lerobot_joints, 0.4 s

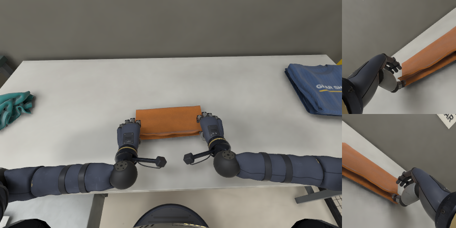R joints 39 48 -89 127 -29 -74 92, 462 -119 853, 51 6 -86, 85 9 52, 33, tips 15 22 124, 21 71 125, 4 71 125, -12 69 122, -27 71 109. L joints 32 43 -85 129 -33 -90 91, 436 129 853, 51 5 -86, -85 -8 -51, 34, tips 15 -22 124, 21 -72 125, 4 -71 125, -13 -71 122, -28 -70 109. Torso joints 706. Base. Head 0 54. Camera 123 0 1408, 59 0 -81, 0 -100 0
{"right_j1.pos": 39.5, "right_j2.pos": 47.6, "right_j3.pos": -88.9, "right_j4.pos": 126.6, "right_j5.pos": -28.7, "right_j6.pos": -74.2, "right_j7.pos": 92.4, "right_grip.pos": 35, "right_thumb_x.pos": 15.1, "right_thumb_y.pos": 22.2, "right_thumb_z.pos": 124.2, "right_index_x.pos": 21.5, "right_index_y.pos": 70.8, "right_index_z.pos": 124.9, "right_middle_x.pos": 3.9, "right_middle_y.pos": 70.6, "right_middle_z.pos": 125.1, "right_ring_x.pos": -12.4, "right_ring_y.pos": 69.0, "right_ring_z.pos": 121.6, "right_little_x.pos": -27.4, "right_little_y.pos": 70.8, "right_little_z.pos": 109.5, "left_j1.pos": 31.9, "left_j2.pos": 42.5, "left_j3.pos": -85.3, "left_j4.pos": 128.8, "left_j5.pos": -33.0, "left_j6.pos": -90.0, "left_j7.pos": 91.0, "left_grip.pos": 35, "left_thumb_x.pos": 15.3, "left_thumb_y.pos": -22.4, "left_thumb_z.pos": 124.0, "left_index_x.pos": 21.2, "left_index_y.pos": -71.9, "left_index_z.pos": 124.6, "left_middle_x.pos": 3.9, "left_middle_y.pos": -70.7, "left_middle_z.pos": 125.1, "left_ring_x.pos": -12.7, "left_ring_y.pos": -70.6, "left_ring_z.pos": 121.6, "left_little_x.pos": -27.9, "left_little_y.pos": -69.9, "left_little_z.pos": 109.4, "t1.pos": 706.4, "forward.pos": 0.0, "left.pos": 0.0, "turn_left.pos": 0.0, "pan.pos": 0.0, "tilt.pos": 54.0}

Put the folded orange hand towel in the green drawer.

{"right_j1.pos": 43.8, "right_j2.pos": 48.0, "right_j3.pos": -87.7, "right_j4.pos": 132.8, "right_j5.pos": -14.5, "right_j6.pos": -78.9, "right_j7.pos": 86.2, "right_grip.pos": 33, "right_thumb_x.pos": 15.0, "right_thumb_y.pos": 23.7, "right_thumb_z.pos": 124.0, "right_index_x.pos": 21.2, "right_index_y.pos": 69.6, "right_index_z.pos": 125.0, "right_middle_x.pos": 4.0, "right_middle_y.pos": 70.1, "right_middle_z.pos": 125.2, "right_ring_x.pos": -12.4, "right_ring_y.pos": 70.1, "right_ring_z.pos": 121.6, "right_little_x.pos": -27.9, "right_little_y.pos": 72.6, "right_little_z.pos": 109.5, "left_j1.pos": 34.9, "left_j2.pos": 43.2, "left_j3.pos": -82.6, "left_j4.pos": 135.0, "left_j5.pos": -20.3, "left_j6.pos": -93.4, "left_j7.pos": 85.9, "left_grip.pos": 33, "left_thumb_x.pos": 15.3, "left_thumb_y.pos": -23.4, "left_thumb_z.pos": 124.0, "left_index_x.pos": 21.3, "left_index_y.pos": -69.9, "left_index_z.pos": 125.6, "left_middle_x.pos": 3.7, "left_middle_y.pos": -70.5, "left_middle_z.pos": 125.6, "left_ring_x.pos": -12.5, "left_ring_y.pos": -71.5, "left_ring_z.pos": 121.4, "left_little_x.pos": -27.3, "left_little_y.pos": -72.6, "left_little_z.pos": 109.4, "t1.pos": 706.2, "forward.pos": 0.0, "left.pos": 0.0, "turn_left.pos": 0.0, "pan.pos": 0.0, "tilt.pos": 53.9}
